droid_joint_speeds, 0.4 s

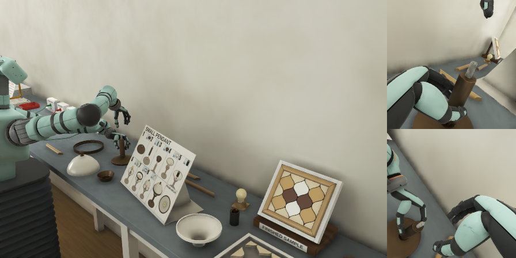R joints 103 84 -80 113 -116 72 -156, 528 -243 222, -1 0 -100, 97 22 -1, 46, tips 13 10 104, 18 68 106, 4 69 105. L joints 69 6 -46 56 106 -44 33, 540 -210 79, -44 -78 -45, -87 50 0, 26, tips 13 -19 105, 18 -58 105, 3 -58 105. Torso joints 227. Base. Camera -415 -1763 845, 65 68 -35, 72 -69 0

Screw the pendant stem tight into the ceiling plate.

[-0.16, -0.20, -0.03, -0.01, -0.12, -0.21, 0.11, 0.43, 0.000, 0.000, 0.000, 0.000, 0.000, 0.000, 0.000, 0.000, 0.000, -0.11, -0.05, -0.03, -0.03, -0.16, 0.14, -0.27, 0.32, 0.000, 0.041, 0.000, 0.000, -0.041, 0.000, 0.000, -0.042, 0.000, -0.001, 0.000, 0.000, 0.000]
